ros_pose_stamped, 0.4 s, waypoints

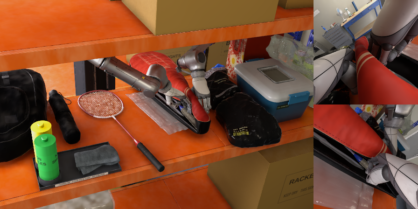R 659 -137 49, 12 -9 -99, 30 95 -5, 28, tips 28 83 93, 25 128 128, 6 127 135, -13 125 128. L 701 -31 44, -3 -7 -100, -93 38 0, 83, tips 10 0 134, 21 -99 135, 6 -99 135, -11 -93 132. Base. Camera 1612 -1269 1064, -57 61 -55, 70 71 5
right_pose: {position: {x: 0.6586, y: -0.1374, z: 0.0492}, orientation: {x: 0.149, y: 0.986, z: -0.034, w: 0.066}}
right_gripper: {position: 0.0281}
right_thumb: {thumb_x: 0.0277, thumb_y: 0.0830, thumb_z: 0.0931}
right_index: {index_x: 0.0255, index_y: 0.1282, index_z: 0.1277}
right_middle: {middle_x: 0.0060, middle_y: 0.1265, middle_z: 0.1348}
right_ring: {ring_x: -0.0132, ring_y: 0.1249, ring_z: 0.1282}
left_pose: {position: {x: 0.7005, y: -0.0311, z: 0.0440}, orientation: {x: 0.558, y: -0.829, z: 0.019, w: 0.031}}
left_gripper: {position: 0.0830}
left_thumb: {thumb_x: 0.0103, thumb_y: 0.0003, thumb_z: 0.1339}
left_index: {index_x: 0.0213, index_y: -0.0991, index_z: 0.1355}
left_middle: {middle_x: 0.0063, middle_y: -0.0986, middle_z: 0.1354}
left_ring: {ring_x: -0.0112, ring_y: -0.0934, ring_z: 0.1316}
base: {forward: 0.0000, left: 0.0000, turn_left: 0.000}

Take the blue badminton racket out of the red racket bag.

right_pose: {position: {x: 0.6587, y: -0.1349, z: 0.0491}, orientation: {x: 0.143, y: 0.986, z: -0.053, w: 0.063}}
right_gripper: {position: 0.0254}
right_thumb: {thumb_x: 0.0274, thumb_y: 0.0836, thumb_z: 0.0933}
right_index: {index_x: 0.0259, index_y: 0.1326, index_z: 0.1244}
right_middle: {middle_x: 0.0071, middle_y: 0.1197, middle_z: 0.1365}
right_ring: {ring_x: -0.0138, ring_y: 0.1315, ring_z: 0.1247}
left_pose: {position: {x: 0.6983, y: -0.0374, z: 0.0441}, orientation: {x: 0.555, y: -0.831, z: 0.017, w: 0.027}}
left_gripper: {position: 0.0802}
left_thumb: {thumb_x: 0.0103, thumb_y: -0.0017, thumb_z: 0.1339}
left_index: {index_x: 0.0250, index_y: -0.0985, index_z: 0.1360}
left_middle: {middle_x: 0.0064, middle_y: -0.0993, middle_z: 0.1354}
left_ring: {ring_x: -0.0112, ring_y: -0.0931, ring_z: 0.1315}
base: {forward: 0.0001, left: 0.0000, turn_left: 0.000}
